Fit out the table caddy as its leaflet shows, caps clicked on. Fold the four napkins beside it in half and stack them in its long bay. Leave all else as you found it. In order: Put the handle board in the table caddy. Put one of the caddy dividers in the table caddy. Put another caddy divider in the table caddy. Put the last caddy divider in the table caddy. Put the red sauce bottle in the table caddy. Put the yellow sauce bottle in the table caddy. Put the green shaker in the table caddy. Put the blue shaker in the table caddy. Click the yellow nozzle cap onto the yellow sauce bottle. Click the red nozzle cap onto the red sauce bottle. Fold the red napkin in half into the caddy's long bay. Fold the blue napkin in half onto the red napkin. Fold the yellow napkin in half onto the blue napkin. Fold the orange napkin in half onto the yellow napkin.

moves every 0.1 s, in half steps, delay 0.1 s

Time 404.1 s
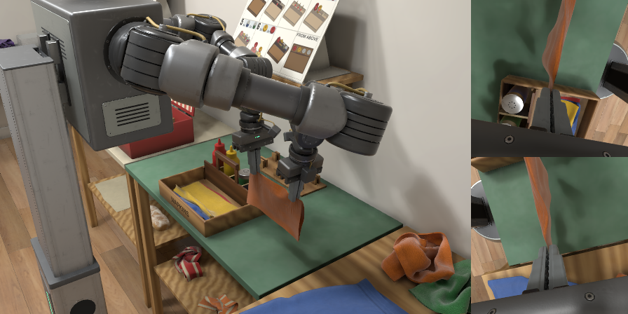C526 R529669521489598517585501553002e552588453 L506669558505600493415500447002e474580613

R454496554e503496566 L453496552
R452498555e497508567 L452500555
R455498556e496500570 L454500554
R458500557e497484576 L458500557
R460502557 L459502558
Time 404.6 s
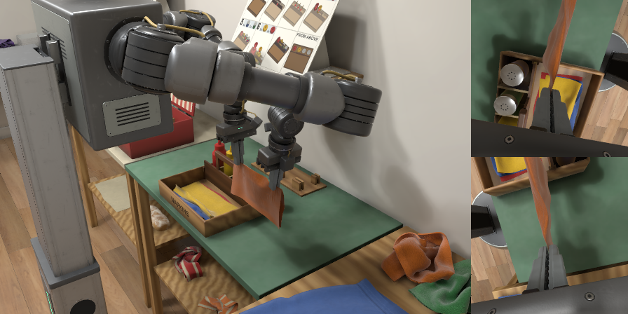C526 R518669535489598517585501553002e552586471 L494668572505600493415500447002e465579627

R459502560 L459502560
R459502560 L461502559
R460500562 L462502561
R462502561 L462502561
R463502558 L461502559
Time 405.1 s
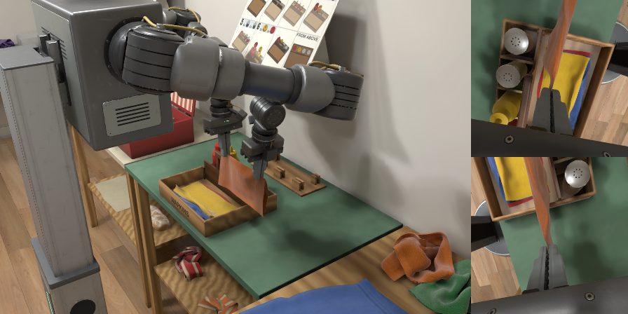C526 R508669551488598516585501553002e547588490 L484669588505600493415500447002e452578641

R463502558 L461502559
R461500559 L462502561
R461500559 L462502561
R462500561e468496560 L461502559
R462502561e464498560 L461502559
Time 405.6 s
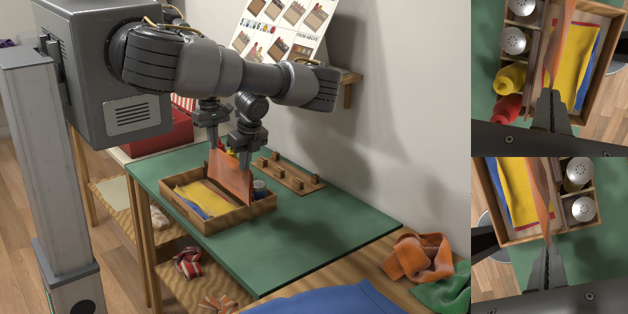C526 R498670566488598516585501553002e539589506 L475669604505600493415500447002e436577652

R465506557502500499500e464498555 L465506557502500499500
R468512551504500498500e464506547 L470512554
R480522543504500495500 L480524543503500496500
R490536532505500493500 L488536533505500493500
R501546520506500490500 L500544521506500490500
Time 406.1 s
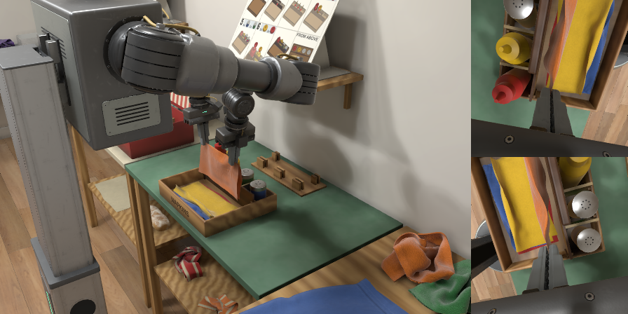C526 R491674579491598519585498553002e530591517 L468674616507600494415503447002e423578657

R507546510506500490500 L507544512506500490500
R509536504505500493500 L508536507505500493500
R505524502504500495500e495524491 L506526503504500495500
R504512503e496518493 L504514500503500496500
hold
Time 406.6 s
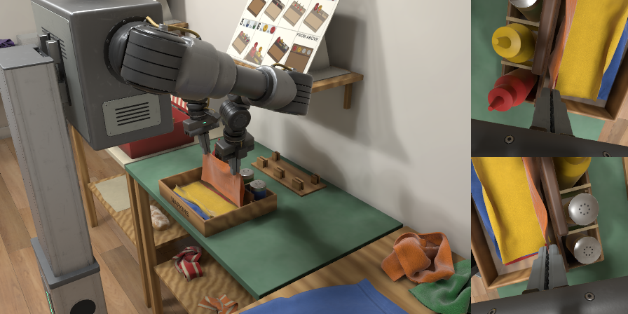C526 R493683581497597522584491553002e527597516 L469683618513599498416510447002e421584656

R500500500
hold
hold
hold
hold
hold
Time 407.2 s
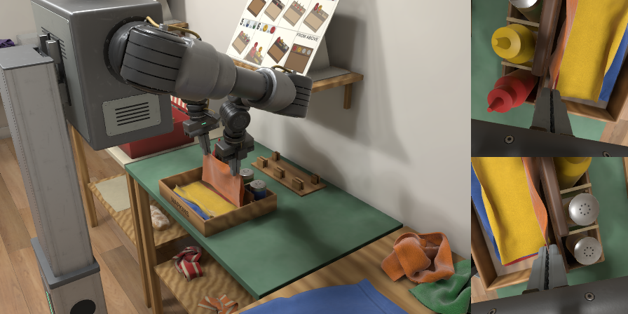C526 R493683581497597522584491553002e527597516 L469682618513599498416510447002e421584657

hold
R500502500501500497500 L500502500
R502504499 L500504500501500497500
R503506501503500496500 L502508499503500496500
R503508501503500496500 L501512502503500494500
R500512500503500494500 L500514500503500494500
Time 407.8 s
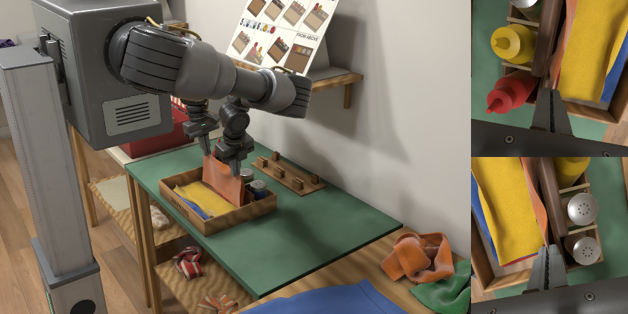C526 R493684581499597524584488553002e527598516 L470684618516599500416513447002e420586656

R499512498503500494500 L496514497503498494500
R494512497504498495500 L493512495
R490512494504498495500 L488512490503500496500
R488512490503500496500 L485512490503500496500
R485510490503500496500 L484510491503500496500
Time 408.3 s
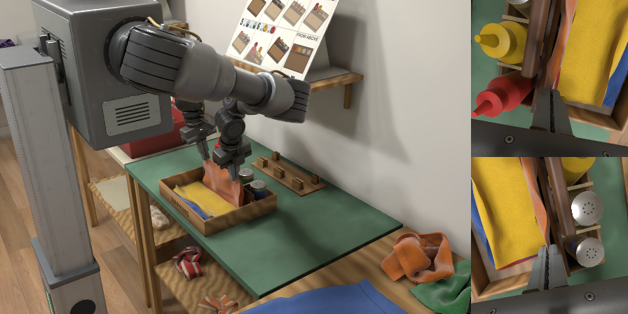C526 R492687580503596527583482553002e526601515 L468687617520598502417518447002e417589656

R483510489503500496500 L483510489503500496500
R483510489503500496500 L483510489503500496500
R484510491503500496500 L485510490503500496500
R484512491503500496500 L485512490503500496500
R485512490503500496500 L484512491503500496500
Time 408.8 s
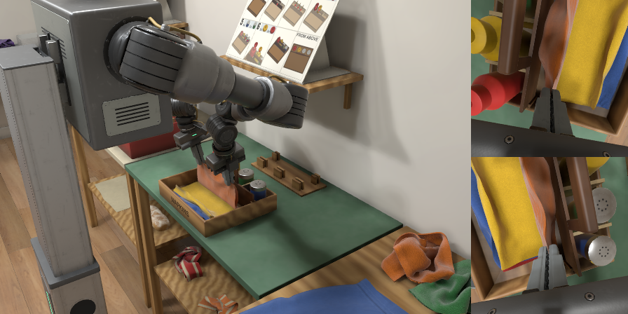C526 R487690577507595529582478552002e524604515 L463690614522597504418521448002e414592656

R485512490503500496500 L484510491502500495500
R484510491 L484512491
R483512489501500497500 L485512490503500496500
R484512488502500495500 L485512490503500496500
R485512490 L485512490503500496500
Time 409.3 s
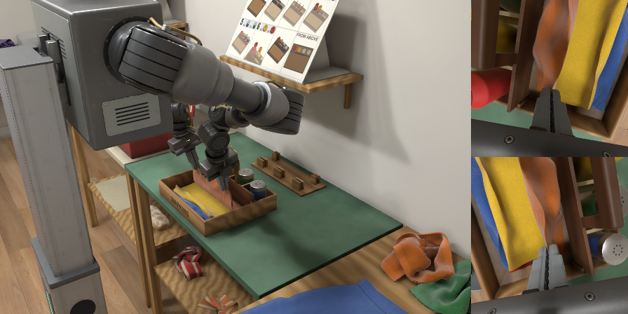C526 R483693574510595530582475552002e522608514 L459693612526596506418525448002e410596655

R486512491503500496500 L486512491503500496500
R486514491503500496500 L484514491503500496500
R485514490503500496500e492510502 L485514490503500496500
R485514490503500496500e490508503 L485514490502500495500
R485514490503500496500 L488512490
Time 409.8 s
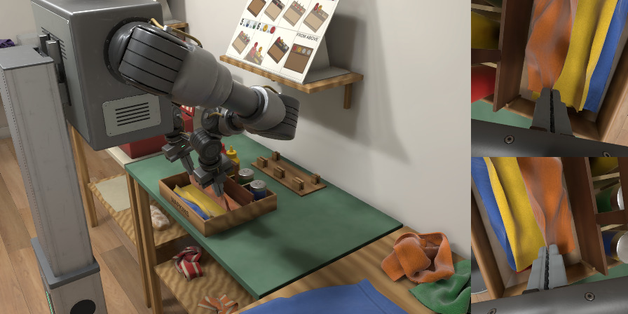C526 R480697572513594533581471551002e520611514 L456697609529595508419529449002e406600655

R484514491 L486512491503500496500
R485512492503500496500 L486514491503500496500
R486514491 L485514490503500496500
R485514490503500496500 L486514491
R485514490 L486514491501500497500
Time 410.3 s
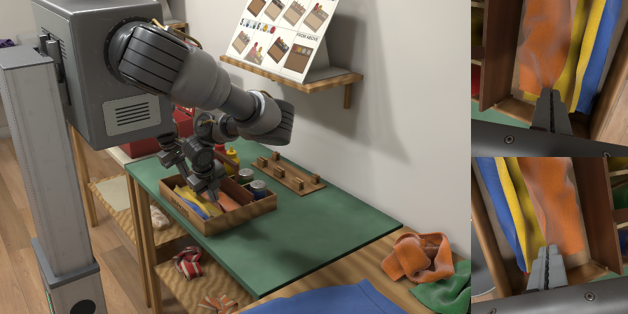C526 R476700570516593534580468551002e517614514 L452701607531594510420532449002e402603653

R486512491501500497500 L489514492503500496500
R489512492501500497500 L490512494
R493508495 L493508495501500497500
R495504496502500499500 L494504497
R499502498 L496502497
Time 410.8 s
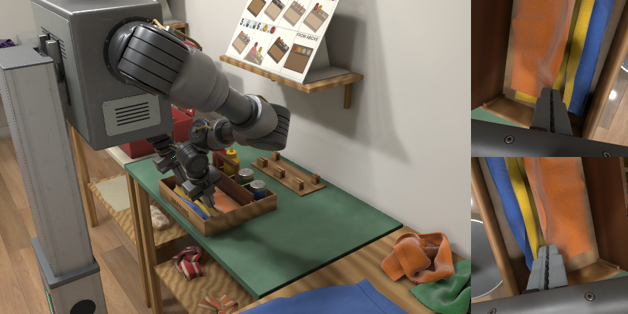C526 R473703568517592535579466550002e515616514 L450703606533594511421534449002e399606652

hold
hold
hold
R496502497 L496502497
R493502495 L493504495
R493502495 L493504495
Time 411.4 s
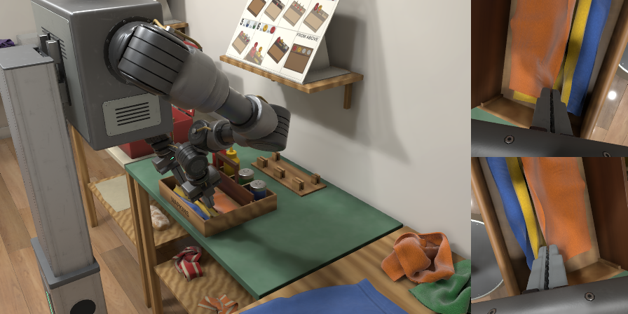C526 R473703568517592535579466550002e515617513 L449704605533594511421534449002e398606652

hold
hold
R500500500
R500500500500500500514 L500500500500500500514
L500500500
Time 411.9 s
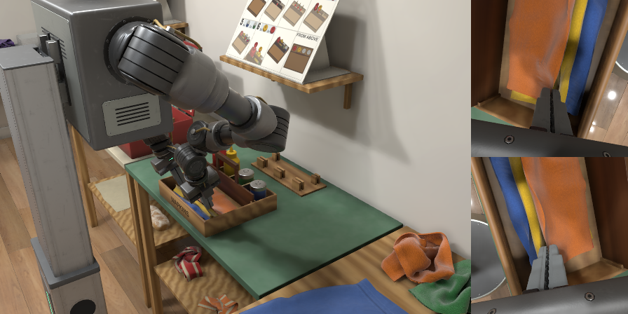C526 R472703567517592535579466550002e514617513 L448704605533594511421534449002e398607652

hold
hold
hold
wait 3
R499500498
R497500499498500501500 L499500498499500503500
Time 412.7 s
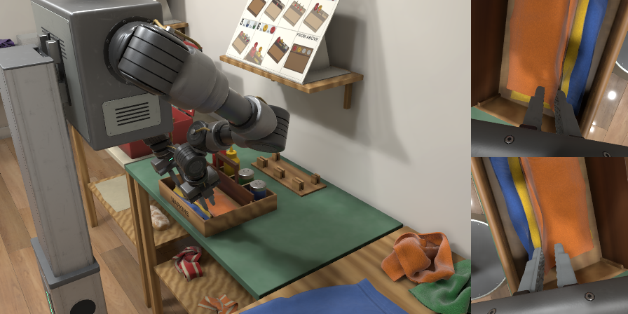C526 R472703567517592536579466550016e514617513 L448704605533594511421534449016e398607652

R496500497497500504500 L498500496497500504500
R496500497497500506500 L498500496497500506500
R495500496495500507500 L495500496495500507500
R494500497495500507500 L494500497495500507500
R493500495494500510500 L491500496496500509500
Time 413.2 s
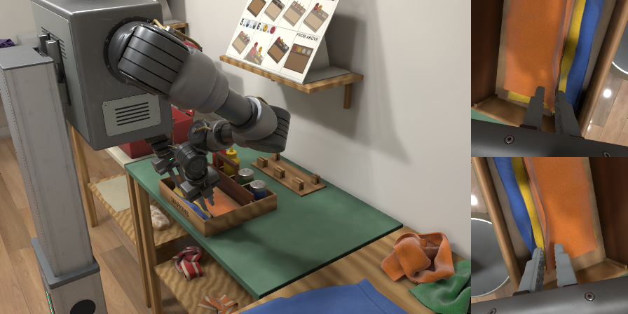C526 R471703567513594533581471551016e515617513 L448704604529595508419529449016e400606652

R493500495494500510500 L493500495494500510500
R494500497496500509500 L495500496494500510500
R493500495495500507500 L494500497496500509500
R493500495495500507500e505494504 L493500495495500507500
R494498497494500510500 L493500495493500508500
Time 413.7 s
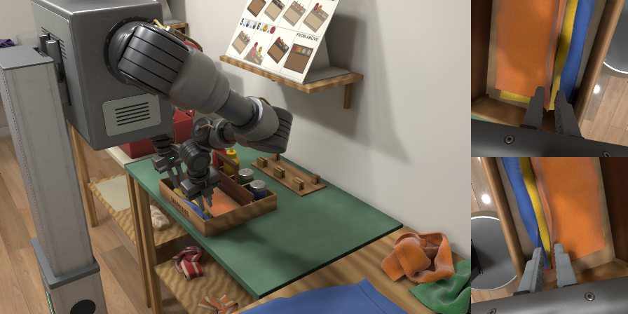C526 R469704566506596528583480552016e516617512 L446704603522598504417520448016e404605652

R494498497494500510500 L494500497494500510500
R495498496495500507500 L496498497496500509500
R495500496495500507500 L495498496496500509500
R496498497496500509500 L494496497495500507500
R496494497495500507500 L494492497495500507500
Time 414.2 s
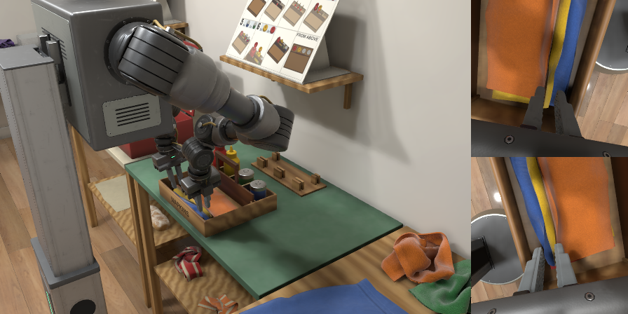C526 R468703565498597523584489553016e517616512 L444704602514599499416511447016e407603653

R496488497496500505500 L495488498497500506500
R496482497 L498482496
R497476499 L498478496
R499474498 L499474498
R502474499499500503500 L502474499498500501500
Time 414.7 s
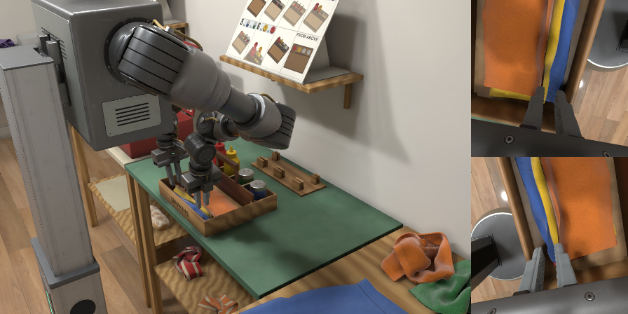C526 R467699564495598521584492553016e518614513 L443700601511599497416507447016e409600654

R507476501 L505474502
R513478502 L511476503499500503500
R514478506499500503500 L514476504499500503500
R514478506497500504500 L514478504499500503500
R516478505 L514478504499500503500
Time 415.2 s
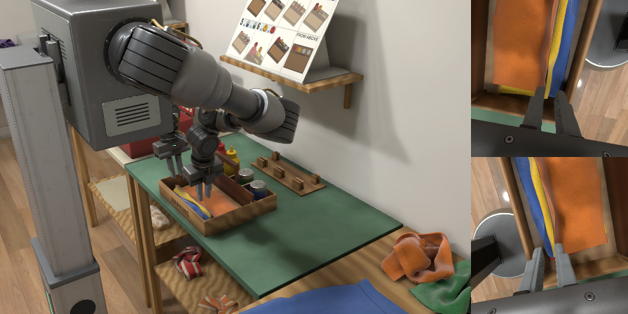C526 R470693565493598520584495553016e521610513 L445693602509599495416505446016e412596655

R514478504499500503500 L514478501497500504500
R514478506499500503500 L513476502
R516478505497500504500 L514476504499500503500
R516478505 L515476503499500503500
R514478504499500503500 L514478504497500504500
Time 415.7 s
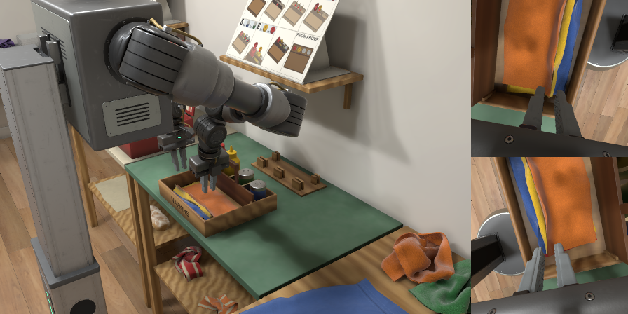C526 R474687566491598519584498553016e524606513 L449687603507600494416503446016e416592656

R514480504498500501500 L514480504
R513484502498500501500 L511484503499500503500
R506488503 L508486502
R505492502499500503500 L505490502
hold
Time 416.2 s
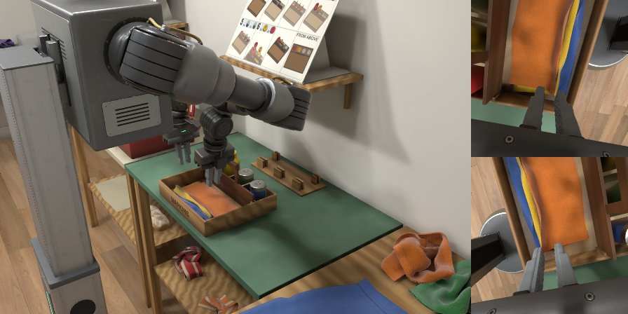C526 R476683567490598518585499553016e526603513 L452683604505600493416500446016e418589656

hold
hold
R500494496500500500506 L498496501498500501507
R502488490500500500521e509486500 L495488503498500501522
R502480483498500501500e515470503 L491480505
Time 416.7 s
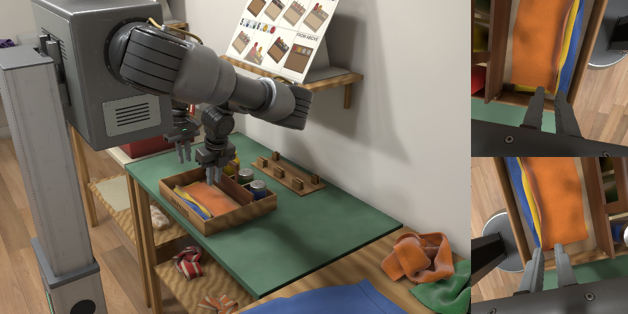C526 R477682566489598518584500554026e527602513 L451682604504600492416500446022e418588657

R503474476498500501530e522462499 L488474507499500503533
R505470468497500504500e527466490 L481470510
R507468462497500504517e527472483 L478468514497500504517
R510468459497500504500e529466482 L474470516497500504500
R509472457497500504509e530458484 L474474519497500504509
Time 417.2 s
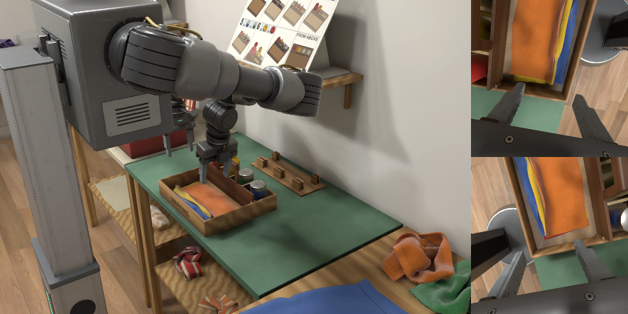C526 R478674558487598516585503553068e534593510 L447674607502600491416497446068e413582660

R511480456497500504500 L469482523497500504500
R513484452495500503506 L468486526497500504506
R514486450495500503500 L467488527498500505500
R516486449497498504507 L465490528498500505507e460476510
R516488449497500504500 L465492528497500504500e455478508
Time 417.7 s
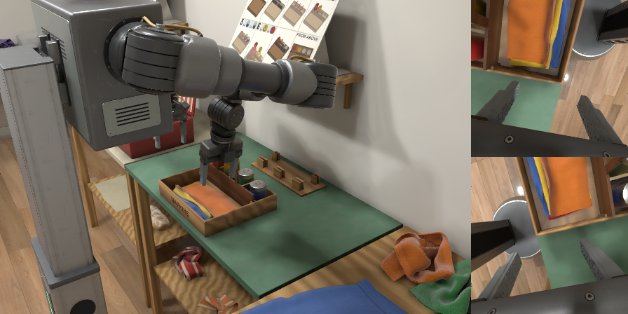C526 R482670546484598513584507553090e541589502 L438670614499599489416493446090e402577662

R516488449495500503506 L465490528497500504506
R514488450495500503500 L465490528497500504500
R513486452497500504507 L464492530497500504507
R514488450497500504500 L464492530497500504500
R515488451495498503505 L467490527499500503505
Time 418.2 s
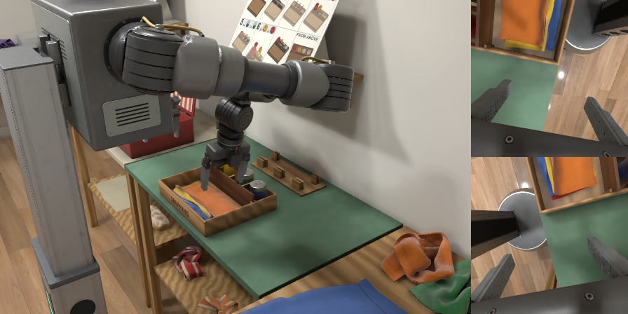C526 R485666533481598510584511553103e547586491 L429668622496599486416489447103e389573663

R514490454 L469490523499500503500
R512490462496500502500 L473494521499500503500
R507492471 L480496518499500503500
R506494481 L486496512499500503500
R503498489498500501500
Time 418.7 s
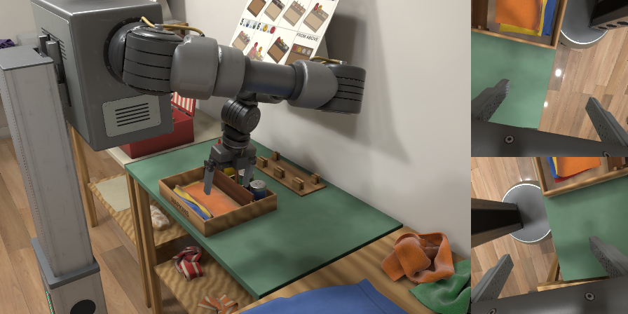C526 R488664524480598508584513553108e550584484 L423666626494599485416487447108e381571663

hold
hold
hold
hold
hold
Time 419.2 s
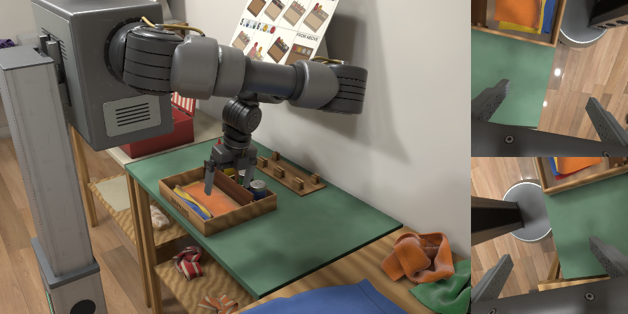C526 R488664523480598507584514553108e550584483 L423666627493599485417486447108e380570663

hold
hold
hold
hold
hold
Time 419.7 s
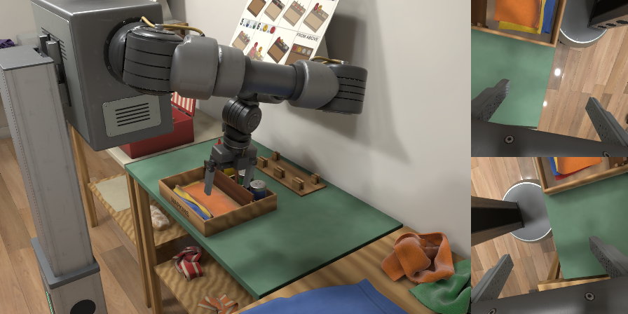C526 R488664523480598507584514553108e550584483 L423666627493599485417486447108e380570663

done
